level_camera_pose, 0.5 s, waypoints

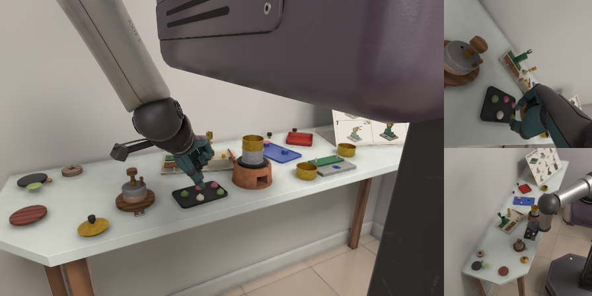R -52 292 564, 38 92 14, -12 -10 99, 10, tips 15 29 124, 16 64 126, 6 44 74, -10 40 66, -21 39 60. Base. Camera 352, 0 36 93, 100 0 0
R487573391538592514488490599010t500500500i500500500m500500500r500500500l500500500 B500500500

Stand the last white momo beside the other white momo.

R486581391538592514488490599010
